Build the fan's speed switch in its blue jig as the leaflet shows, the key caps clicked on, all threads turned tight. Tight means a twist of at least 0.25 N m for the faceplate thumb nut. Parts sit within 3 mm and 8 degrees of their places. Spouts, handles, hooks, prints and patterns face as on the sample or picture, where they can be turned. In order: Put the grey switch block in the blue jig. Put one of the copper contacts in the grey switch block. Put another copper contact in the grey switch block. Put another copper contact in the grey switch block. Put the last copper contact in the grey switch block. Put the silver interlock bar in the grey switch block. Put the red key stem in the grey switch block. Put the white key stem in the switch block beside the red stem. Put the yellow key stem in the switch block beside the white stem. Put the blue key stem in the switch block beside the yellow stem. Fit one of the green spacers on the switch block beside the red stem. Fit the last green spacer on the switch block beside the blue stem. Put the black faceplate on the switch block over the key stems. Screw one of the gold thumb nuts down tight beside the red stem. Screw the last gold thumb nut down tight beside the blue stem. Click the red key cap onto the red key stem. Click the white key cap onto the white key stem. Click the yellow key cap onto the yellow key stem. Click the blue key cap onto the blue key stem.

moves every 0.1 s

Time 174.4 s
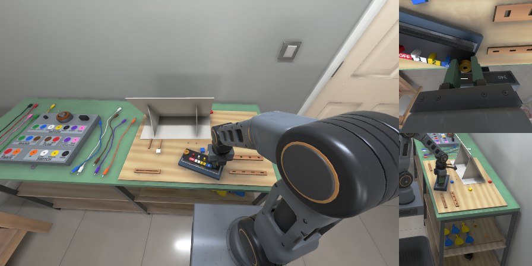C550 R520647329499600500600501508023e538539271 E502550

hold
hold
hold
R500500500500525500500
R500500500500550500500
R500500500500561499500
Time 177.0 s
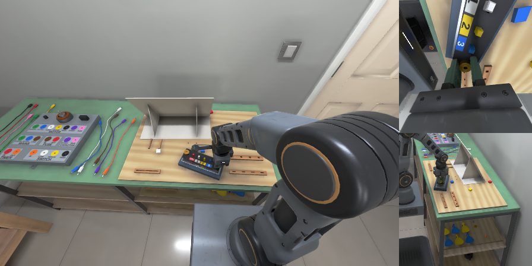C550 R520648329499600501501499600022e538539271 E502550

R499501500499562500500
R499501500500562500500
R500501500500557500510
R500501500500536500506
R500501500499514500500
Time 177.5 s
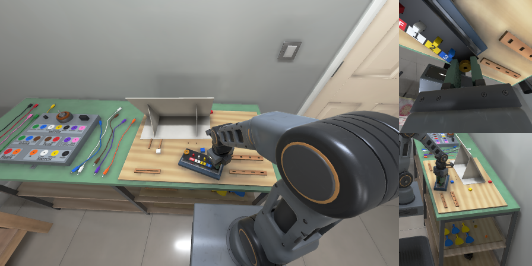C550 R520648329499600501583500555022e538539271 E502550

hold
R500501500500500500500
hold
hold
hold
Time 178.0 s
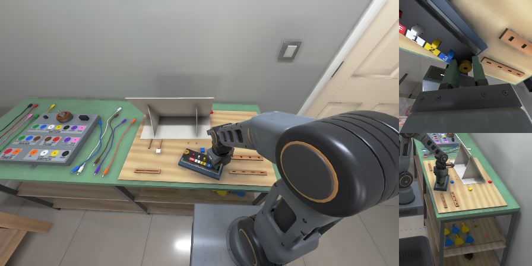C550 R520648329499600501585500553028e538539271 E502550

R500494501500475500500
R499490501500450500500
R499492500500440501500
R500497500500439501500
R501500500500439500500
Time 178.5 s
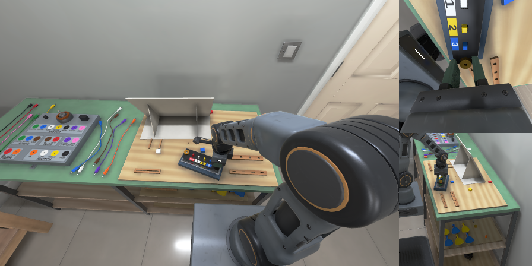C550 R519645329499600500511500599028e539538269 E502550

R500501500500439500500
R500501500500439500500
R500500500500438500500
R500500500500438500500
R500500500500439501500
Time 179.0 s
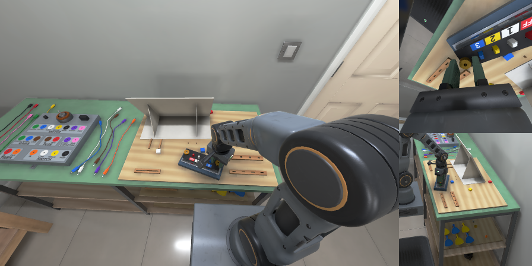C550 R519645329500600500415499553028e539539269 E502550

R500500500500439501500
R500500500500438500500
R500500500500438500500
R500500500500439500500
R501500500500439500500
